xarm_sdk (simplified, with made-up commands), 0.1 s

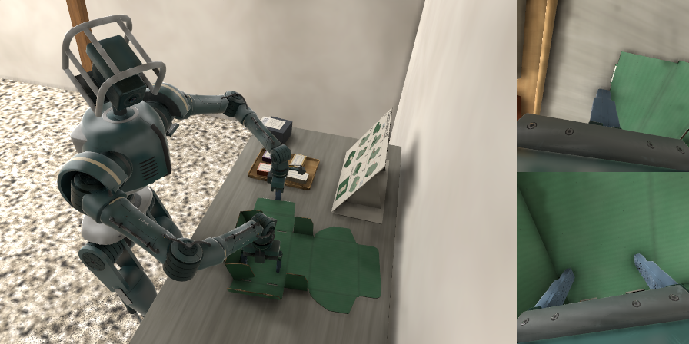R 471 -39 16, -1 10 -100, 100 8 0, 100. L 447 315 13, 1 1 -100, 9 -100 -1, 0. Base. Camera 678 -942 1136, -19 76 -62, 97 26 2
right.set_servo_cartesian([471.3, -38.5, 15.6, 179.9, -5.5, 94.6])
right.set_gripper_position(776)
left.set_servo_cartesian([447.3, 314.7, 12.8, -179.3, -0.5, 5.2])
left.set_gripper_position(0)
base.move(0.0, 0.0, 0.0)

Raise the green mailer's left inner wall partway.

right.set_servo_cartesian([471.3, -38.7, 4.7, 179.7, -5.9, 94.5])
right.set_gripper_position(775)
left.set_servo_cartesian([448.7, 310.6, 14.8, -179.9, -0.4, 5.1])
